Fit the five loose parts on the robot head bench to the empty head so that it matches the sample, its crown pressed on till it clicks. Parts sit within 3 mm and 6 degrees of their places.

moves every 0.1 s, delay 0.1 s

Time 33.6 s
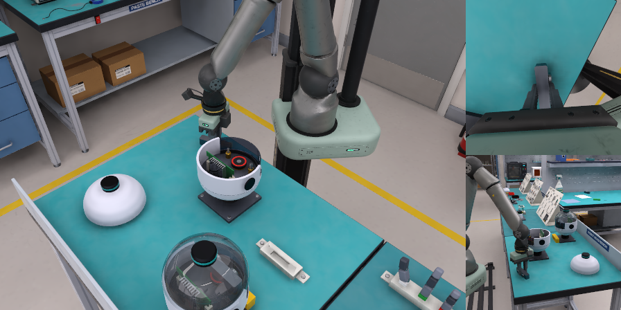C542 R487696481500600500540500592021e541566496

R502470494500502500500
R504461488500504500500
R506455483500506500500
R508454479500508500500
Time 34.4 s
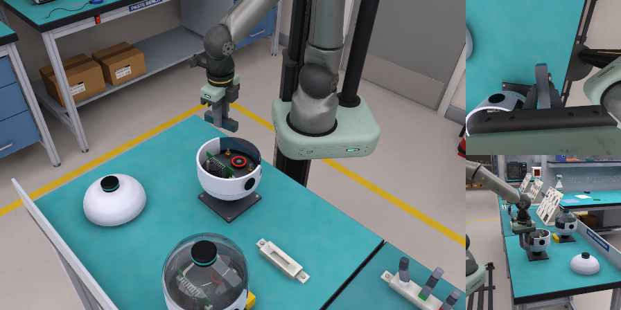C542 R493661463500600500557500582021e559562511

R515478457500509500500
R517485455500509500500
R518493454500508500500
R516501457500507500500
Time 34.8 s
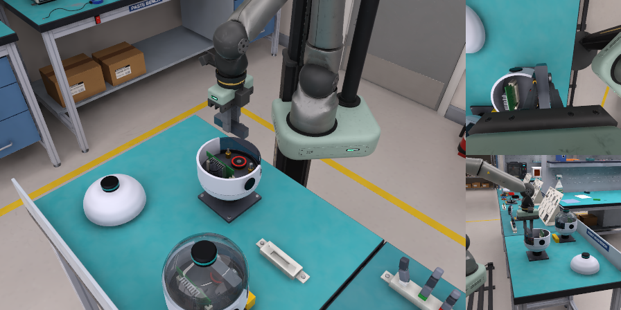C542 R500654443499600501568500574021e557562505

R511512470499505499500
R506520484499503499500
R503518494
R501512498
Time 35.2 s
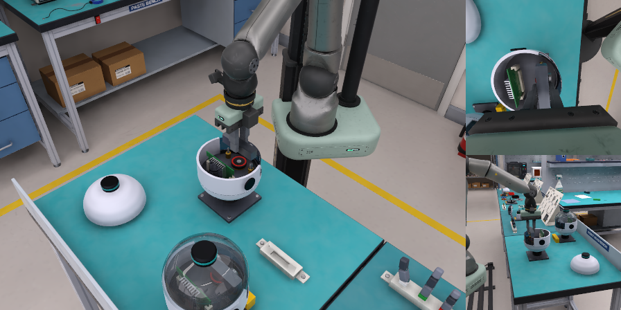C542 R504660434500600500572499570021e554563498

R500506501
R499502501
hold
hold
R500500500
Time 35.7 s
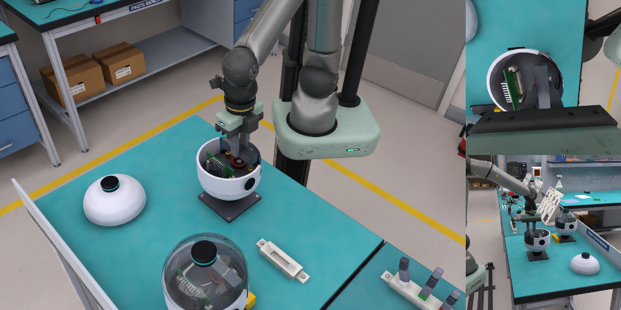C542 R504662434500600500572500570021e554564498

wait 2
R500503500
R500507500
R500509500
R500509500
